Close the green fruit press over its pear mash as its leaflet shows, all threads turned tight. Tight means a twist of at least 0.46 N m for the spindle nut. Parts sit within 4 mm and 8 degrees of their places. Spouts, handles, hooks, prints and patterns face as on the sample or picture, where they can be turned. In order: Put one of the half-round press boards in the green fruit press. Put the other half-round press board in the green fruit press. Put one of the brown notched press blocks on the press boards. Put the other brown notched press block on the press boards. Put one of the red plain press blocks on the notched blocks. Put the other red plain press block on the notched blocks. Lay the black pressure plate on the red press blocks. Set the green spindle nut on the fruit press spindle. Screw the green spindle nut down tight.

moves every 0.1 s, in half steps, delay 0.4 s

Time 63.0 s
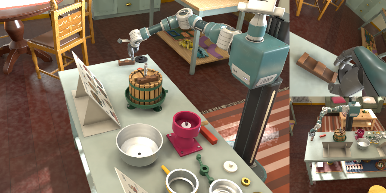C537 R481731675501600499479501598043t515518624i524576626m506576625r490540566l478539559e572654655

R508524500t501511498i499494499m500495499r500500498l501500499
R508510500t500501500i500498500m501500500r501500500l500500501
Ri500501500m500499501
Rm500500501r500500501l500500501
R510496500t500501500i500496500m500498500
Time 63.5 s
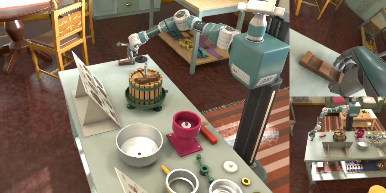C537 R479738676500600500481500598037t515521624i524573626m506574625r490540566l478539559e568655652

Rt500505500i500494500m500494500
Ri500494500
Rt500504500i500494500m500495500
Rt500501500i500496500m500494500
Rt500499500i500499500m500494500
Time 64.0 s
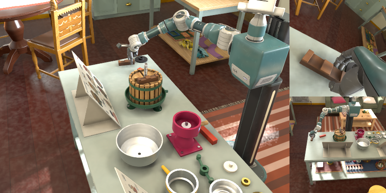C537 R479740676500600500481500598033t515523624i524570626m506572625r490540566l479539560e567655652

Rt500505499i500496499m500498499
Rt501515497i499493498m500496498r500501498l500500498
Rt502524493i498489496m500493496r500500497
Rt502525492i498488496m499490495r500500497l501500497
Ri498487496m499489495r500500497
